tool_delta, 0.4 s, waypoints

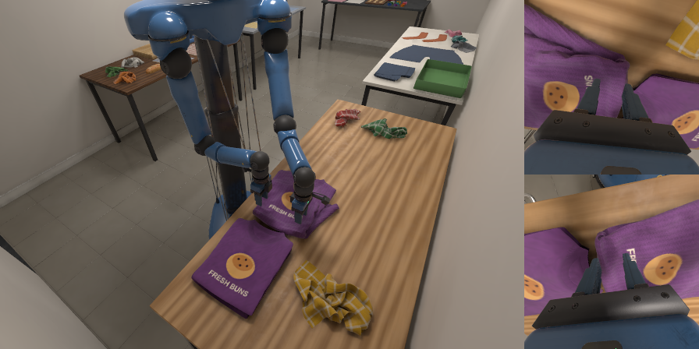R -34 893 790, 0 100 0, 52 0 85, 40. L 129 893 690, 0 100 -1, -52 0 -85, 41. Base. Camera 1798, -3 68 73, 100 4 0

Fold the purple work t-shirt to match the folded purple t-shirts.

R500508492 L500492492500500500500 B500500500
